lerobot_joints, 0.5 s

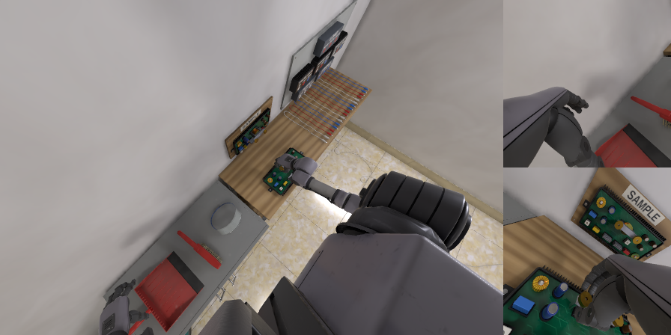R joints -27 22 92 14 -28 11, 299 -416 898, 0 -1 -100, 100 -8 0, 31, tips 15 24 124, 22 69 125, 5 69 125, -11 40 66, -27 38 59. L joints -36 46 131 16 -51 25, 345 373 1115, 6 7 -100, -98 17 -4, 96, tips 15 12 123, 26 -105 124, 5 -106 125, -16 -106 122, -40 -102 103. Torso joints 718. Base. Camera 197 -42 1805, 24 -27 -93, -75 -66 0
{"right_j1.pos": -27.0, "right_j2.pos": 21.8, "right_j3.pos": 91.9, "right_j4.pos": 13.7, "right_j5.pos": -28.1, "right_j6.pos": 10.6, "right_grip.pos": 32, "right_thumb_x.pos": 15.2, "right_thumb_y.pos": 23.7, "right_thumb_z.pos": 124.3, "right_index_x.pos": 22.5, "right_index_y.pos": 69.4, "right_index_z.pos": 125.0, "right_middle_x.pos": 5.0, "right_middle_y.pos": 69.4, "right_middle_z.pos": 125.2, "right_ring_x.pos": -11.3, "right_ring_y.pos": 40.5, "right_ring_z.pos": 65.7, "right_little_x.pos": -27.1, "right_little_y.pos": 37.7, "right_little_z.pos": 59.0, "left_j1.pos": -35.5, "left_j2.pos": 46.0, "left_j3.pos": 131.2, "left_j4.pos": 16.2, "left_j5.pos": -50.8, "left_j6.pos": 25.0, "left_grip.pos": 100, "left_thumb_x.pos": 15.0, "left_thumb_y.pos": 12.0, "left_thumb_z.pos": 123.1, "left_index_x.pos": 25.9, "left_index_y.pos": -105.4, "left_index_z.pos": 124.4, "left_middle_x.pos": 5.0, "left_middle_y.pos": -106.2, "left_middle_z.pos": 125.3, "left_ring_x.pos": -16.1, "left_ring_y.pos": -106.4, "left_ring_z.pos": 121.7, "left_little_x.pos": -39.7, "left_little_y.pos": -102.0, "left_little_z.pos": 103.2, "t1.pos": 718.2, "forward.pos": 0.0, "left.pos": 0.0, "turn_left.pos": 0.0}

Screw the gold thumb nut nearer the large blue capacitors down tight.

{"right_j1.pos": -19.3, "right_j2.pos": 35.5, "right_j3.pos": 86.5, "right_j4.pos": 73.3, "right_j5.pos": -47.8, "right_j6.pos": -68.6, "right_grip.pos": 32, "right_thumb_x.pos": 14.6, "right_thumb_y.pos": 23.7, "right_thumb_z.pos": 124.2, "right_index_x.pos": 22.9, "right_index_y.pos": 69.6, "right_index_z.pos": 125.6, "right_middle_x.pos": 5.0, "right_middle_y.pos": 69.4, "right_middle_z.pos": 125.3, "right_ring_x.pos": -11.4, "right_ring_y.pos": 40.4, "right_ring_z.pos": 65.8, "right_little_x.pos": -27.4, "right_little_y.pos": 37.6, "right_little_z.pos": 58.4, "left_j1.pos": -35.5, "left_j2.pos": 46.0, "left_j3.pos": 131.2, "left_j4.pos": 16.1, "left_j5.pos": -50.8, "left_j6.pos": 25.0, "left_grip.pos": 100, "left_thumb_x.pos": 15.0, "left_thumb_y.pos": 12.0, "left_thumb_z.pos": 123.1, "left_index_x.pos": 25.9, "left_index_y.pos": -105.4, "left_index_z.pos": 124.4, "left_middle_x.pos": 5.0, "left_middle_y.pos": -106.2, "left_middle_z.pos": 125.3, "left_ring_x.pos": -16.1, "left_ring_y.pos": -106.4, "left_ring_z.pos": 121.7, "left_little_x.pos": -39.7, "left_little_y.pos": -102.0, "left_little_z.pos": 103.2, "t1.pos": 718.2, "forward.pos": 0.1, "left.pos": 0.0, "turn_left.pos": 0.0}
